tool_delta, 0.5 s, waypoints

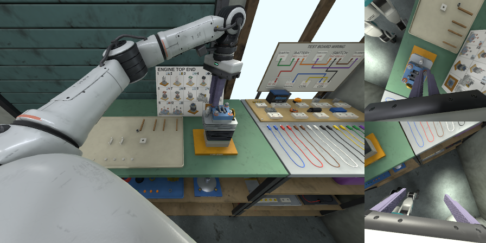R 438 208 25, 0 100 0, 83 0 -56, 128. L 131 275 428, 0 100 -1, -52 1 85, 12. Base. Head 34 42. Camera 506, 0 67 74, 100 0 0

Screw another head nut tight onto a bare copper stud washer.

R500500500 L500500499499500398515 B500500500
